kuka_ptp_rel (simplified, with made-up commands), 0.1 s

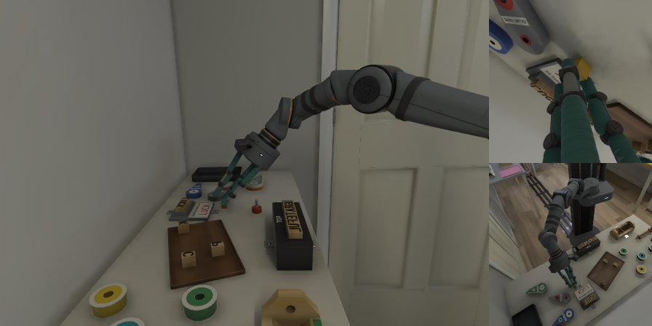R joints 67 -31 65 47 27 57 0, 710 -397 33, 62 16 -77, -74 -20 -64, 26. Torso joints 664. Base. Camera 459 311 320, 24 -94 -25, -97 -24 -4

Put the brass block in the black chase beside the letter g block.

PTP_REL {A1 0.03, A2 0.00, A3 -0.65, A4 0.25, A5 -0.23, A6 0.36, A7 0.15}
GRIP(20.1)
